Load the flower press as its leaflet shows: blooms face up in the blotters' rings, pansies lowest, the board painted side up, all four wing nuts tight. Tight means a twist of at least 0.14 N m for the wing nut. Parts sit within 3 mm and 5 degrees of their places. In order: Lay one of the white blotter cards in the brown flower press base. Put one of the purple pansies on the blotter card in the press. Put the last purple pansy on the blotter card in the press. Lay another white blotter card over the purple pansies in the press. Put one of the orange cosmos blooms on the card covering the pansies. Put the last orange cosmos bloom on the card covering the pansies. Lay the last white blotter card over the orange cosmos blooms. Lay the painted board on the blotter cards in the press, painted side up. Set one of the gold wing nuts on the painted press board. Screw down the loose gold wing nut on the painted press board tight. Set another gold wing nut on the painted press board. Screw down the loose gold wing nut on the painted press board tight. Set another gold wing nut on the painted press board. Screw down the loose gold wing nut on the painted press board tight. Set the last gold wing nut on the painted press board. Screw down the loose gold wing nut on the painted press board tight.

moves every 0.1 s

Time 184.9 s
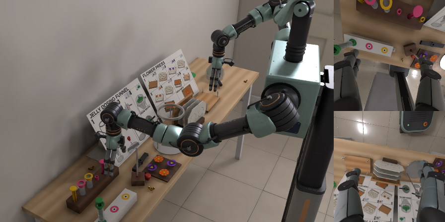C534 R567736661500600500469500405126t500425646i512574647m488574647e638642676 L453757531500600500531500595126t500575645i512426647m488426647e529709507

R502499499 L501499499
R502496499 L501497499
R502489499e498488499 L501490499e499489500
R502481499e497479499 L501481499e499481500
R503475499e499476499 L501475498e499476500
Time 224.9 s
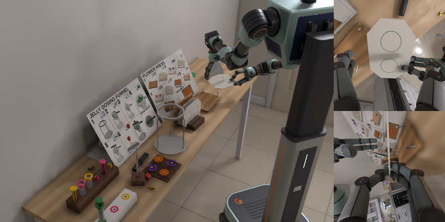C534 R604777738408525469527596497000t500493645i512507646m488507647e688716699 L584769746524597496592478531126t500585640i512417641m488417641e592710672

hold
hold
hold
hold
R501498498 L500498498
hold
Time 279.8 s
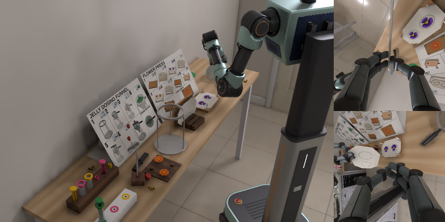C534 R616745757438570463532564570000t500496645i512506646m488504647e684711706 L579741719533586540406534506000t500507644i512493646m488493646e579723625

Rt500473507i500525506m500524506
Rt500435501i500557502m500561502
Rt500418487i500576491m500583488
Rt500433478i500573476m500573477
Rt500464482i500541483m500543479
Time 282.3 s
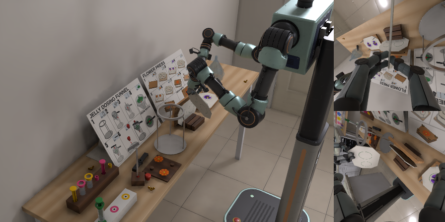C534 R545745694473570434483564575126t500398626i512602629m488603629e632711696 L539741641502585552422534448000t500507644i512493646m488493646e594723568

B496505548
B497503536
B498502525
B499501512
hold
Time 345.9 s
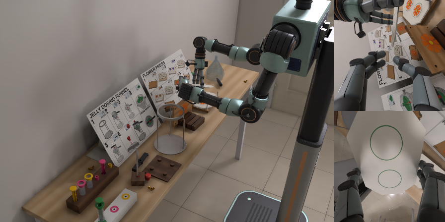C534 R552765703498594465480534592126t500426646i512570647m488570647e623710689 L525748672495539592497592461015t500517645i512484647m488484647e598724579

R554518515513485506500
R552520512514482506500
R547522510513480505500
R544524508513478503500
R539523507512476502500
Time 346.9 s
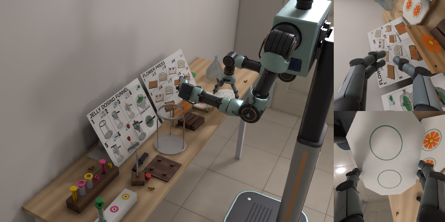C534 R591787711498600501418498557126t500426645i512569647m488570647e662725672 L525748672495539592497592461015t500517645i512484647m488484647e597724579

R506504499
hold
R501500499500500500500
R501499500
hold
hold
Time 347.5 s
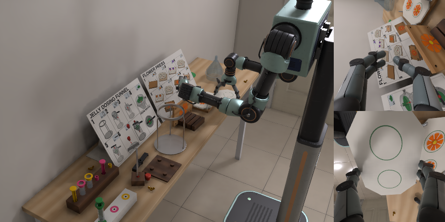C534 R593788711498600503414497551126t500426645i512569647m488570647e663725671 L525748672495539592497592461015t500517645i512484647m488484647e597724580

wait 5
L500498499
hold
L500499499
hold
L501499499
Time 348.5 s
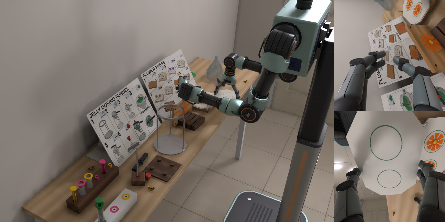C534 R593788711498600503414497551126t500426645i512569647m488570647e663725671 L524748672495539592497592461015t500517645i512484647m488484647e597724579

R499499500
R491500506t500506503i500496502m500494502
R480502513t500505502i500496501m500495501
R471503519t500504502i500497501
R467503521m500496501
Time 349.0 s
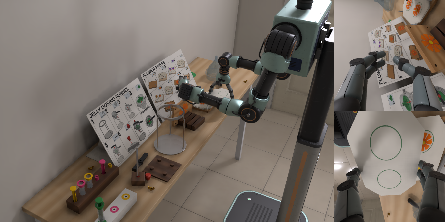C534 R583789717499600503414497551126t500425645i512569647m488570647e656725676 L524748672495539592497592461015t500517645i512484647m488484647e597724579

R466503522
R467503522500501500500i500498500m500497501
R468503521t500504501
R472505518500500500500i500498501
R479509514
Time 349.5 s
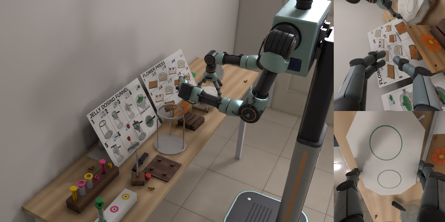C534 R567792728500600502414499552126t500425645i512570647m488570647e637718689 L524748672495539592497592461015t500517645i512484647m488484647e597724579

R488514508
R495516503
R499515500
R501511499
R501508499
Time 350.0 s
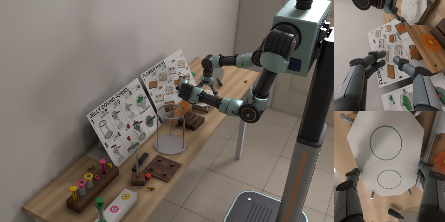C534 R564800730500600503414498552126t500425645i512570647m488570647e631714693 L524748672495539592497592461015t500517645i512484647m488484647e597724579

R501504500
hold
hold
hold
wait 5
R501500500t500503501i500499500m500497501
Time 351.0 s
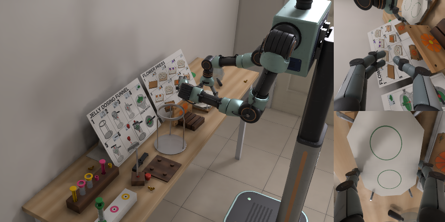C534 R564801730499600503414498551126t500425645i512570647m488570647e631714693 L524748672495539592497592461015t500517645i512484647m488484647e597724579

Rt500501500m500499500
Rt500499500i500501500m500501500
Rt500498499i500502500m500502500
Rt500497499i500504499m500504500
Rt500496498i500504498m500504499
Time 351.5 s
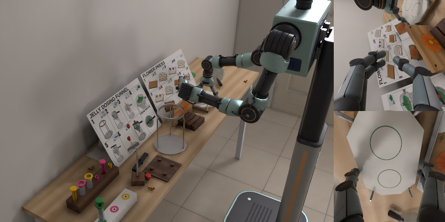C534 R564802730499600503414498551126t500424644i512572647m488572646e631714694 L524748672495539592497592461015t500517645i512484647m488484647e597724579

Rt500496498i500506497m500506497
Ri500505497m500505497
Ri500504498m500504498
hold
hold
Ri500501500
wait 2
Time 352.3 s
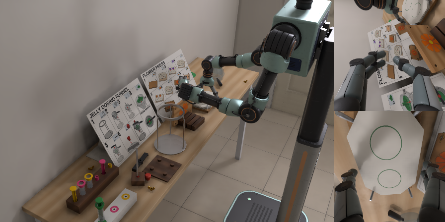C534 R564802730499600503414498552126t500419642i512579644m488580643e631714694 L524748672495539592497592461015t500517645i512484647m488484647e597724579

R501490499 L499503500495499495500t500505501i500495500m500495500
R501482499 L497507501489498488500
R501478499 L496509501484497483500
R501480499 L496511501482495480500t500502500
R500487500 L496512502481493479500
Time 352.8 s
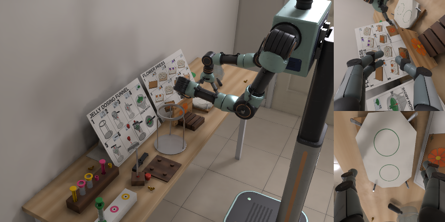C534 R564794730499600503414498551126t500419642i512579644m488580643e633716692 L523753672501557582519581444025t500522646i512480647m488479647e591722585

R501495500 L497512502480491479500
L497511501479489480500
L497510501479487481500
L498509500480486483500
L498509500479485483500
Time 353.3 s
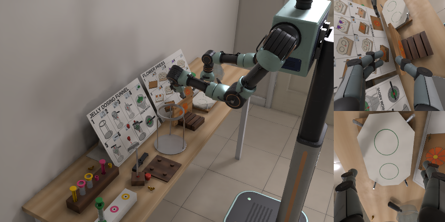C534 R564793730499600503414498551126t500419642i512579644m488580643e633716692 L521760673512580558555543429026t500522646i512479647m488479647e582716597

L499509500478483484500
L499509501479483486500
R501499499 L499508500481484489500
L500506500484487493500
L501502499490492496500
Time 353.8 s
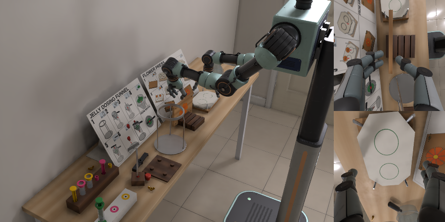C534 R564793730499600503414498551126t500419642i512579644m488580643e634716692 L520765672519592534579506439026t500522646i512479647m488479647e574707608

L501500498496497499500
L501499498
hold
hold
hold
hold
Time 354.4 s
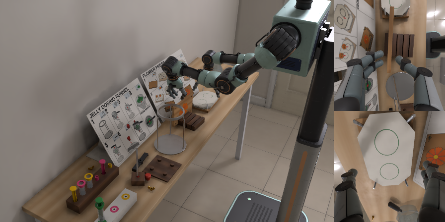C534 R564793730499600503414498551126t500419642i512579644m488580643e634716692 L520765672519594529582501443026t500522646i512479647m488479647e574706609

L501507500500500499500
L502515500
L502519499
L501520499
L501519499
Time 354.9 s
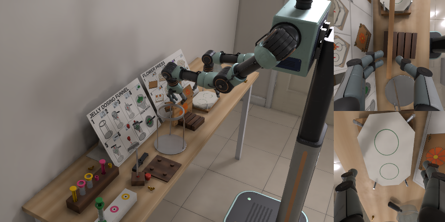C534 R564793730499600503414498551126t500419642i512579644m488580643e634716692 L520774672521594528582500442026t500522646i512479647m488479647e572704609

L501518498
L501516499
L501513499
L501506499
L501502498
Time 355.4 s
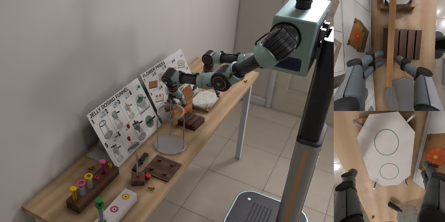C534 R564793730499600503414498551126t500419642i512579644m488580643e634716692 L520781672520594529582500443026t500522646i512479647m488479647e569702609

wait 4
L502498499
hold
hold
hold
Lt500495500i500505500m500505500
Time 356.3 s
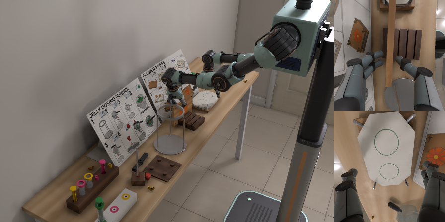C534 R564793730499600503414498551126t500419642i512579644m488580643e634716692 L520781672520594529582500443026t500522646i512479647m488479647e569703609

hold
Lt500495500i500505500m500505500
Lt500495500i500505500m500505500
Lt500495500i500505500m500505500
Lt500495500i500505500m500505500
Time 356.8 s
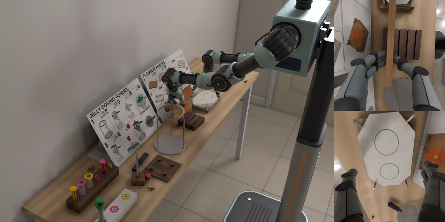C534 R564793730499600503414498551126t500419642i512579644m488580643e634716692 L520781672520594529582500443011t500515646i512486647m488486647e569703609

Lt500495500i500505500m500505500
Lt500496498i500503499m500503499
Lt500488494i500509496m500509496
Lt500480489i500515492m500515492
Lt500478488i500517492m500517492
hold
Lt500479489
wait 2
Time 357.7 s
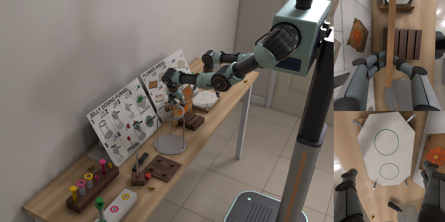C534 R564793730499600503414498551126t500419642i512579644m488580643e634716692 L520781672520594529582500443006t500512645i512489646m488489646e569703609

R501488491498493505500t500497498i500503498m500503498 L501487499
R502477483497486510500 L502476499
R505469477496480514500i500503498m500503498 L504468500
R506465474497477517500 L507466501501498497500
R506463473498475518500 L512472505502491489500
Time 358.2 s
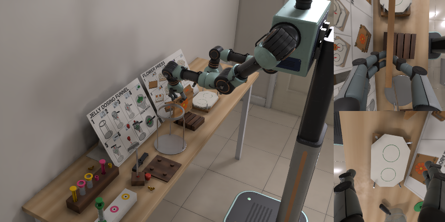C534 R565783723484599497406486532126t500416640i512582642m488582642e647722685 L521772672520594529582500443006t500512645i512489646m488489646e573706609

R505464474500475518500 L517482508502483481500
R504464474501475518500 L522490510502479477500
R505465474503476518500 L525494511501479475500
R505469476504479517500 L527498511499481475500
R505473480503483515500 L528499511498481474500
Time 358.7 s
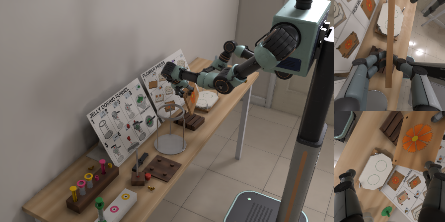C534 R567763708455588485413453486126t500416640i512583641m488583641e662725678 L533765679544580541590464474006t500512645i512488646m488489646e572705608

R504484488502490509500 L529500510497481474500
R502493495 L529500510495481473500
L528499510494483473500
L527498510493485473500
L526498509493486475500
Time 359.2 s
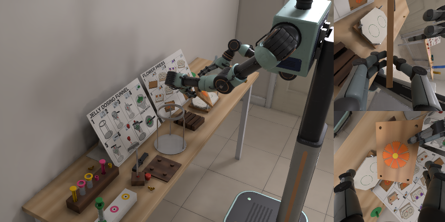C534 R567759705449585483418447478126t500416640i512583641m488583641e665726677 L548765685563559552565425506006t500512645i512488646m488489646e572705608

L522498507494489479500
L514498502496494488500
L505497500499498496500
hold
hold
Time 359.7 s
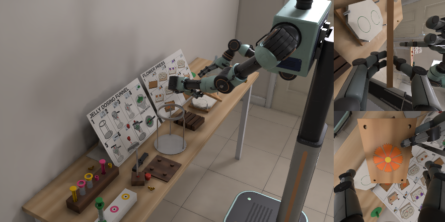C534 R567759705449585483418447478126t500416640i512583641m488583641e665726677 L554765687568549555548414518006t500512645i512488646m488489646e572705609

hold
L501499498
hold
Li500518491
hold
hold
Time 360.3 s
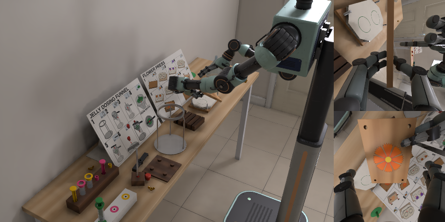C534 R567759705449585483418447478126t500416640i512583641m488583641e665726677 L554765687568549555548414517006t500512645i512489646m488489646e572705609

hold
L501498499
R500499499
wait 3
R497506497498500501500
R493513496496500502500
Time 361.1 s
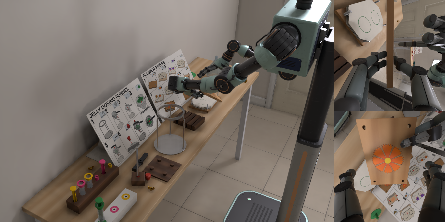C534 R567760705449584482419446479126t500416640i512583641m488583641e665726677 L554765687568549555548414517006t500512645i512489646m488489646e572705609

R491519495496500503500
R489521495496500503500
R489519494
R491515495
R495508496
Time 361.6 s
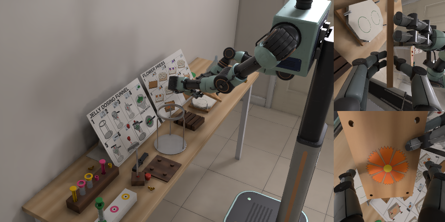C534 R561770702446581477420442482126t500416640i512583641m488583641e662725677 L554765687568549555548414517006t500512645i512489646m488489646e572705609

hold
hold
Rt500506504i500496503m500496503
Rt500514505i500488505m500489505
Ri500487505m500488505
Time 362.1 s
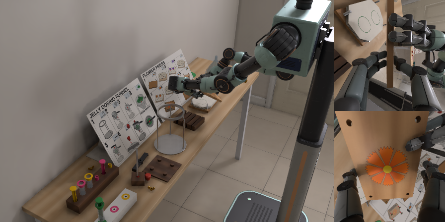C534 R560771702446581477420442482126t500424644i512576645m488577645e661725676 L554765687568549555548414517006t500512645i512489646m488489646e572705609

Rt500508502i500489503m500488503
Rt500496499i500503499m500503499
Rt500501501i500501500m500502500
Rt500510504i500495502m500495502
Rt500515505i500490504m500489504
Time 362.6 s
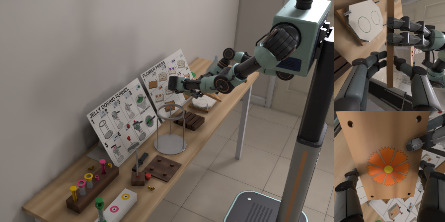C534 R560771702446581477420442482126t500425645i512572646m488573646e661725676 L554765687568549555548414517006t500512645i512489646m488489646e572705609

Rm500491503
Rt500521505i500484504m500484504
hold
Rt500521505
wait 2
Lt500489495i500509496m500508497
Lt500501500i500501500m500501500
Lt500502500i500499500m500499500
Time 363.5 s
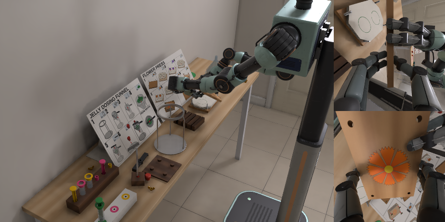C534 R560771702446581477420442481126t500427645i512570647m488570647e662725676 L554765687568549555548414517008t500514645i512488646m488489646e572705609

Lt500502500i500497500m500497500
Lt500503500i500496500m500496500
Lt500507500i500493500m500492500
Li500493500m500493500
Li500496500
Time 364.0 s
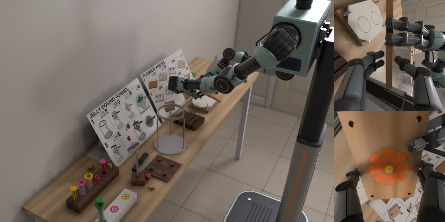C534 R560771702446581477420442482125t500427645i512570647m488570647e661725676 L554765687568549555548414517023t500521645i512480646m488481646e572705609

hold
hold
L499497497
L494494493
L489491489
L486488486
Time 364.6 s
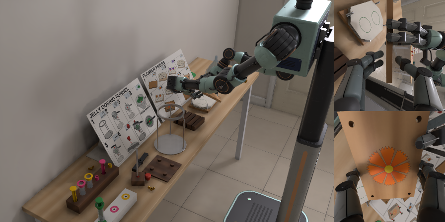C534 R560771702446581477420442482125t500427645i512570647m488570647e661725676 L552763685568549555548414517025t500522645i512480646m488479646e571705607

L486487487
L488488488
R507502501501501497500 L492492491
R517507503501504492500
R525511505501508487500
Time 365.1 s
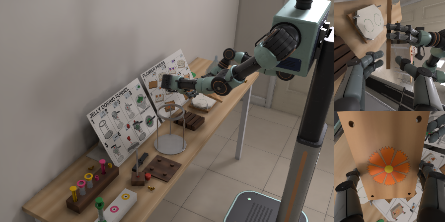C534 R562772702449583479418445482125t500427645i512570647m488570647e662725676 L546759680568549555548414517025t500522645i512480646m488479646e569705605

R528513505500513484500
R527514505499517483500
R526513505499519484500
R525512505500521485500
R524512505501522485500
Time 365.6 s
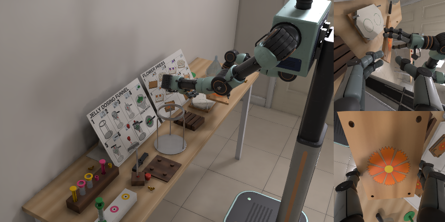C534 R577780706472595490404473512125t500427646i512570647m488570647e664726673 L546759680568549555548414517025t500522645i512480646m488479646e569705605

R524512505501521486500
R525512504502521486500
R524511504503520487500
R521510503504517489500
R515507503503512492500
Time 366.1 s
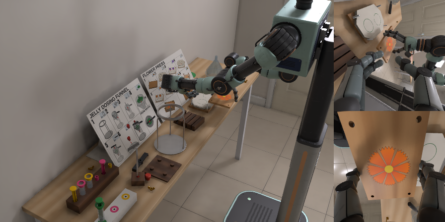C534 R590787709493600501411494546125t500428646i512570647m488570647e663725670 L546759680568549555548414517025t500522645i512480646m488479646e569705605

hold
R502499500501501499500
hold
hold
hold
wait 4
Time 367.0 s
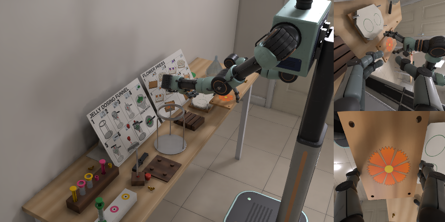C534 R592788709497600502413496550125t500428646i512570647m488570647e663725669 L546759680568549555548414517025t500522645i512480646m488479646e569705605

R489499507
R477499515
R468499522499500500500
R464500524
R462499526
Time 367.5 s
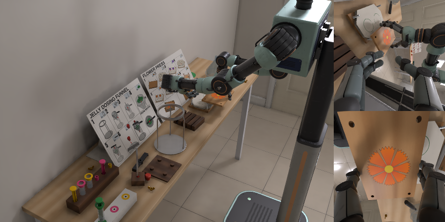C534 R582789716497600502413497550125t500428646i512570647m488570647e651724679 L546759680568549555548414517025t500522645i512480646m488479646e569705605

R463499524
R467500521500500501500 L502498498
R473502518
R485505510
R495507503
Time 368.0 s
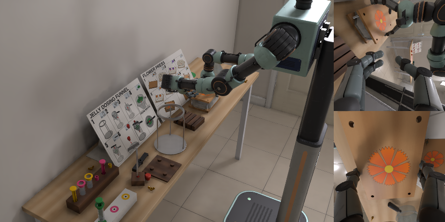C534 R564791728497600501413497550125t500428646i512570647m488570647e635716691 L546759680568549555548414517025t500522645i512480646m488479646e569705605

R501505499
hold
hold
hold
hold
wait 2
